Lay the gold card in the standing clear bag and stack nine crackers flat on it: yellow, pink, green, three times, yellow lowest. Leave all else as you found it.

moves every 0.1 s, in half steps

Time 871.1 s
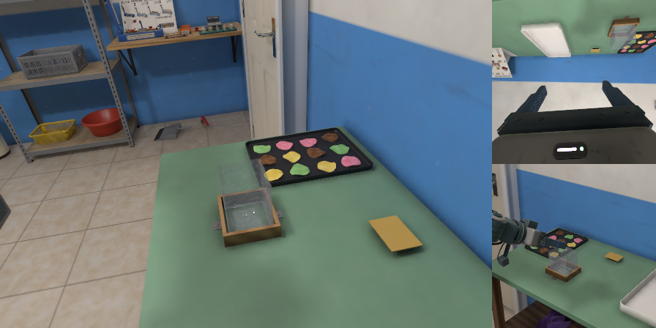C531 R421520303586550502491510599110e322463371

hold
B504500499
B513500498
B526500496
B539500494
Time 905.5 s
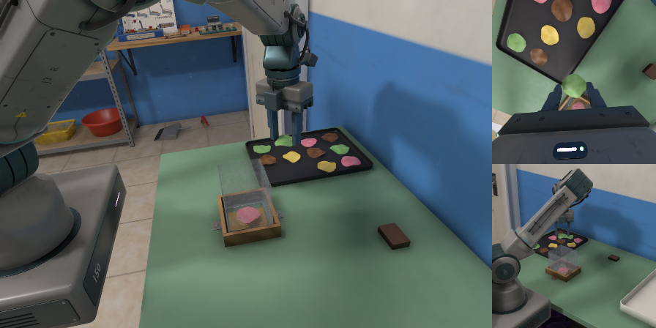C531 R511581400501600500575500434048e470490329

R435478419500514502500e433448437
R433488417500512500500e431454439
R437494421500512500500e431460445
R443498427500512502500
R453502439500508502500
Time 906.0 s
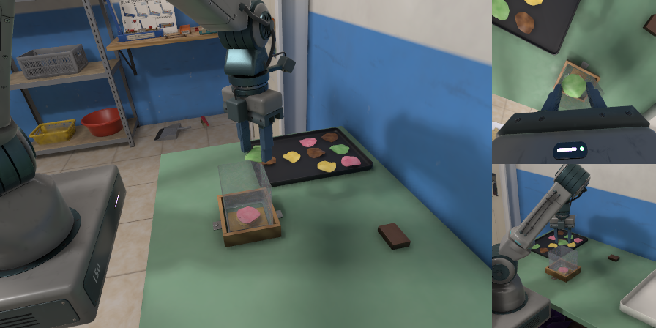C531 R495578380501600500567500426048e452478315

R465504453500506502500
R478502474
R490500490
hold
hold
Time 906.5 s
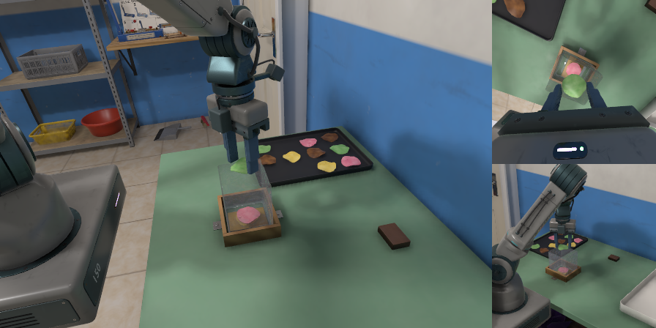C531 R490578374500600500565500424048e446475312

hold
R498528500
R498558500
R498582500e548530509
R500588500e554536511
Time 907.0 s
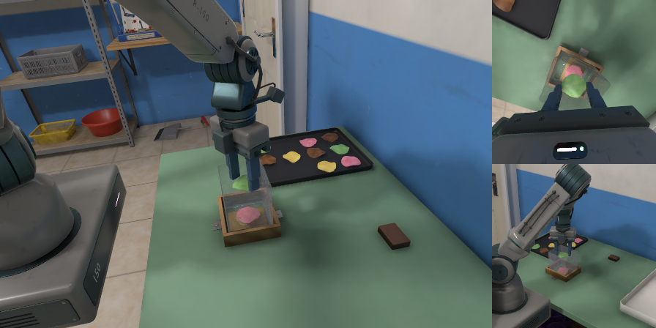C531 R489591374500600500565500424048e451478313

R500582500e552536513
R500568500e542530513
R498548500e530522510
R500532500e518516506
R500516500e508508504
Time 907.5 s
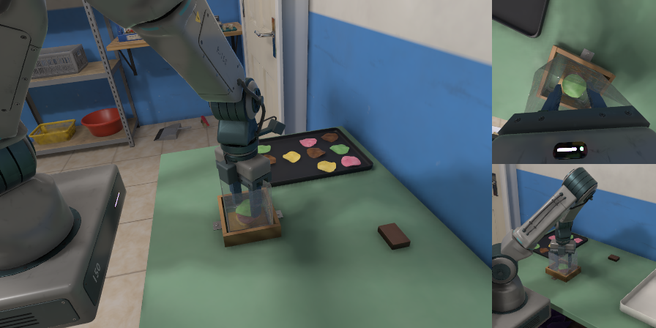C531 R489605374499600500565501424048e461485315

Re502502502
hold
hold
R500500500498500500509
hold
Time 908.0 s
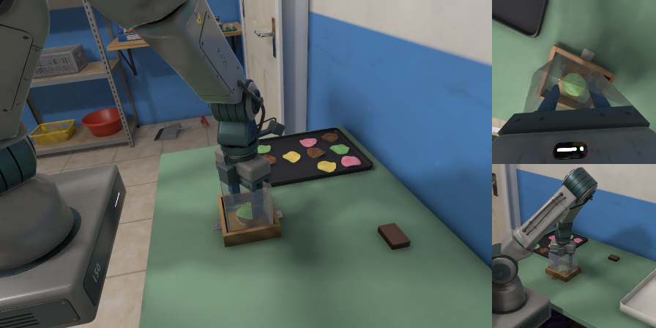C531 R489605374500600500565500424057e462486316

R500496500
R500474500
R500448500e468476485
R500420500e450464481
R500404502e442460483
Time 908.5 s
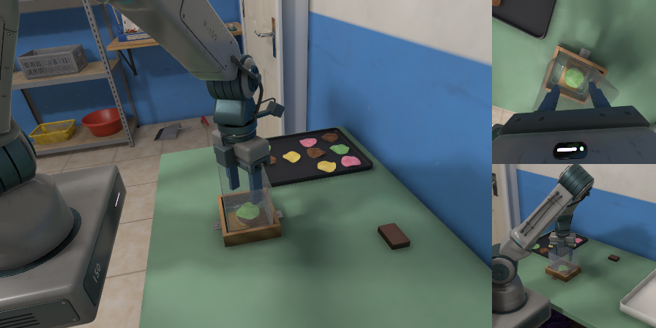C531 R489593374500600500565500424057e456481314

R506398512500504500500e446460493
R514406526500508500500e464470507
R527442554500514500500e505490532
R541480581502520500500
R548506597502524502500
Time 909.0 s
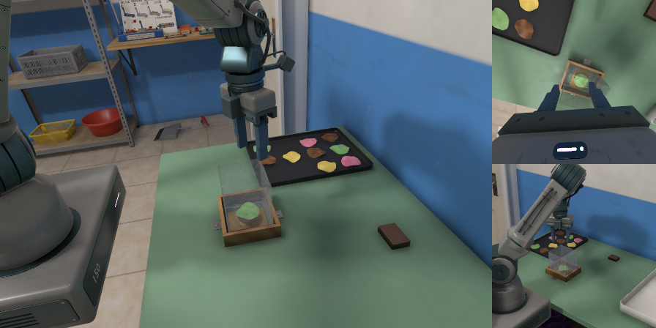C531 R496578386500600500556500417057e452476319

R550512599500526500500
R548516597500524500500
R548520597500524498500e561542573
R548528593500524498500
R549532591500524498500
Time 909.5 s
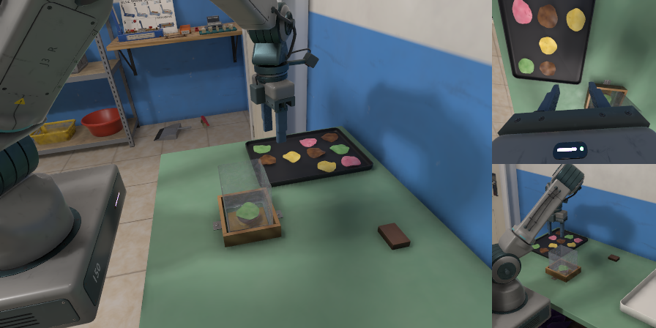C531 R508583411500600499536499407057e468486339

R547540589502522498500
R545548585502522498500
R539562575502520498500
R533572565500516498500e537570563
R521572540500510500500
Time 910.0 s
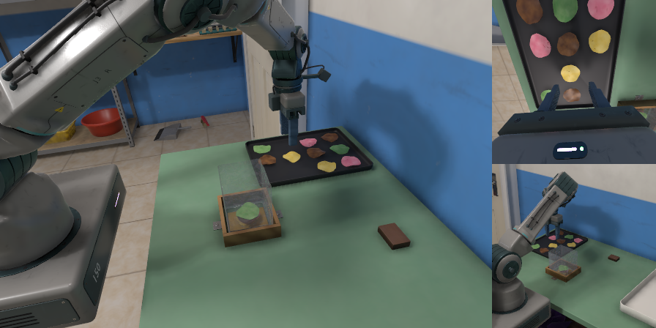C531 R518598430500600499520499402057e479501358

R514566520500506500500
R506548506
R502532502502500498500
R500514498
R500504498
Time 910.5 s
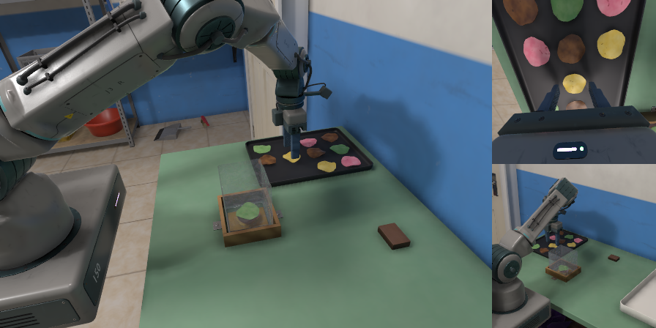C531 R519607432500600500518500402057e482509362

hold
hold
R500506498
R500512498
R500516498
R500514498
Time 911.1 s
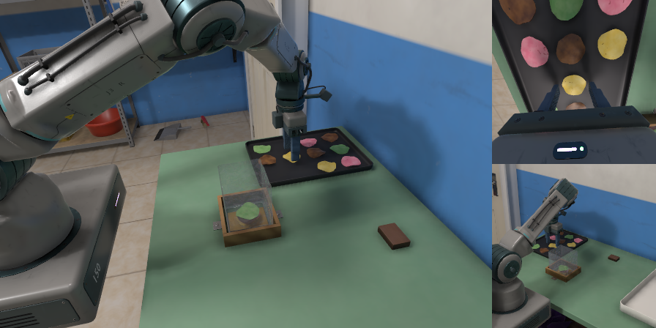C531 R519609431500600500518500402057e482509362

hold
R500504500
hold
hold
R500500500500500500493
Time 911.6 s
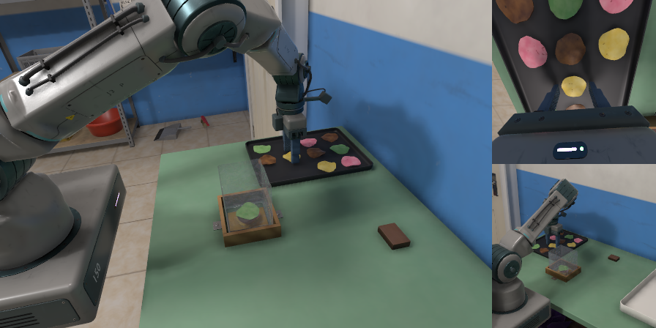C531 R519611431500600500518500402057e483510362

hold
hold
hold
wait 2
R500498498500500500497
hold
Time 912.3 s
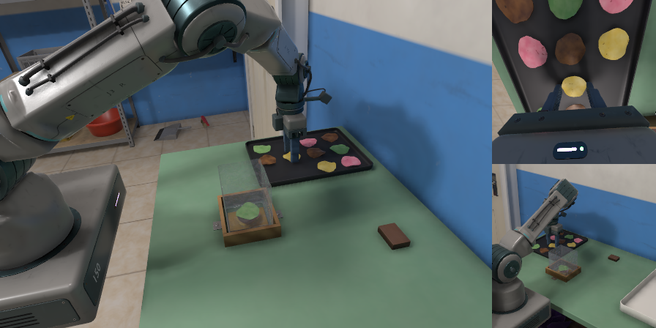C531 R519610431500600500518500402048e483510362

R500488500
R498468500
R496444494
R492422486e482456474
R486414470e477446462
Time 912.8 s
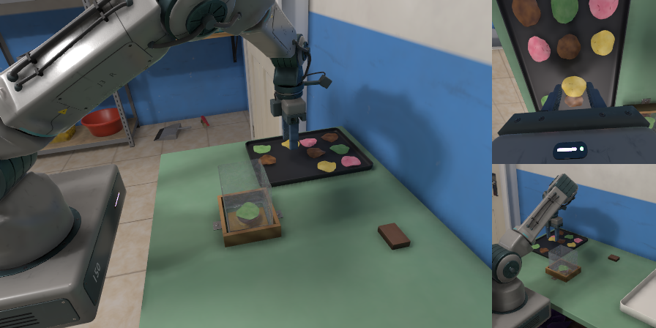C531 R518598430500600500518500402048e480504360

R477416454e467438449
R467428437e461434439
R461440425e455434433
R457454415e451438429
R453466409e447442429
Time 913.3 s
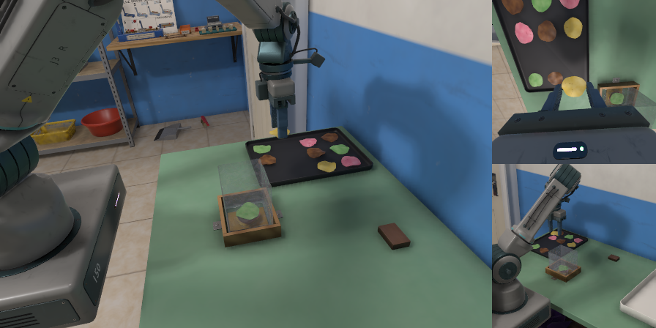C531 R509582411501600500518500402048e470487344

R452476407e443448431
R454484407e441452435
R452490405e439458439
R452494403e437460443
R454498407e437464449
